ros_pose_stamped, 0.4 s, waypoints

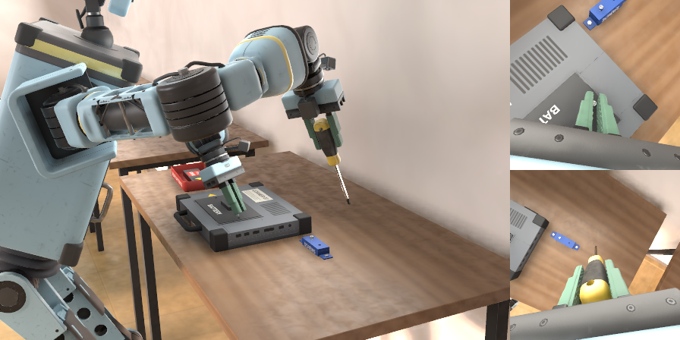R 543 -272 283, 34 12 -93, 78 -60 20, 33. L 391 -20 71, 32 -33 -89, -70 -71 2, 8. Base. Camera 172 -1446 584, 18 94 -28, 98 -20 -5
right_pose: {position: {x: 0.5428, y: -0.2725, z: 0.2831}, orientation: {x: 0.875, y: 0.448, z: 0.182, w: 0.022}}
right_gripper: {position: 0.0327}
left_pose: {position: {x: 0.3908, y: -0.0201, z: 0.0707}, orientation: {x: 0.900, y: -0.367, z: 0.215, w: 0.096}}
left_gripper: {position: 0.0080}
base: {forward: 0.0000, left: 0.0000, turn_left: 0.000}

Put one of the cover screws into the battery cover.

right_pose: {position: {x: 0.5427, y: -0.2724, z: 0.2834}, orientation: {x: 0.875, y: 0.448, z: 0.182, w: 0.022}}
right_gripper: {position: 0.0002}
left_pose: {position: {x: 0.3918, y: -0.0201, z: 0.0652}, orientation: {x: 0.900, y: -0.367, z: 0.214, w: 0.096}}
left_gripper: {position: 0.0000}
